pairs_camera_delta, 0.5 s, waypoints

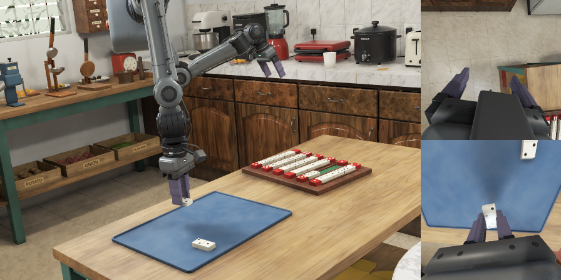R -79 155 1469, 10 95 28, -50 29 -82, 26. L 279 -287 2365, 47 80 37, 48 12 -87, 94. Base. Camera 1434, -8 -96 -27

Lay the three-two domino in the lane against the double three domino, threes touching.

R: position x=+167 y=-48 z=+99 rotation rx=-0.4 ry=-25.4 rz=-7.3 grip=-26 | L: position x=+0 y=+0 z=+0 | base forward=+0 left=+0 turn_left=+0.0
